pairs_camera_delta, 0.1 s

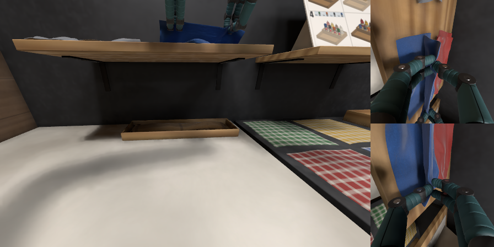R 129 -272 344, -9 19 98, -6 -98 19, 0, tips 0 -8 145, 12 6 147, -12 5 146. L -29 -268 330, -9 19 98, -6 -98 19, 0, tips 0 8 145, 12 -3 147, -12 -4 147. Base. Head -5 22. Camera 250, 0 -93 -38

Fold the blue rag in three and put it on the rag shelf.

R: position x=+4 y=+10 z=-4 rotation rx=-3.6 ry=+0.2 rz=-0.5 grip=+1 thumb thumb_x=+0 thumb_y=+23 thumb_z=-14 index index_x=+0 index_y=-20 index_z=-11 middle middle_x=+0 middle_y=-19 middle_z=-10 | L: position x=-2 y=+11 z=-5 rotation rx=-3.3 ry=-0.3 rz=-0.7 thumb thumb_x=+0 thumb_y=-24 thumb_z=-14 index index_x=+0 index_y=+21 index_z=-12 middle middle_x=+0 middle_y=+20 middle_z=-11 | base forward=+0 left=+0 turn_left=+0.0
